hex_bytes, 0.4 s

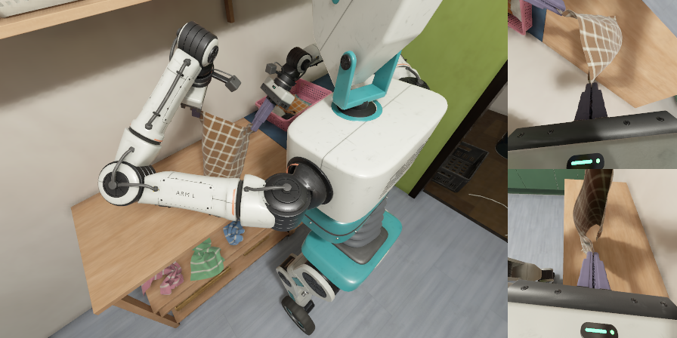R -45 513 654, -61 74 -28, -42 -1 91, 2. L -205 378 572, -32 85 42, -20 37 -91, 2. Base. Camera 773, -7 75 66, 100 9 0

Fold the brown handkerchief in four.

84974B7138865DE751FFF854A0E8366228F1524FFF800800800
